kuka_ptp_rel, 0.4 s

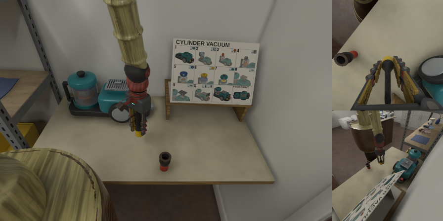R joints 32 24 47 91 -2 18 20, 438 -260 116, -1 0 -100, 77 63 -1, 35. Torso joints 371. Camera -117 -231 703, 73 -18 -65, -18 -98 8

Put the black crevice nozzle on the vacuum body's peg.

PTP_REL {A1 -2.58, A2 3.08, A3 -5.21, A4 -6.81, A5 0.38, A6 8.97, A7 18.84}
GRIP(0.0)
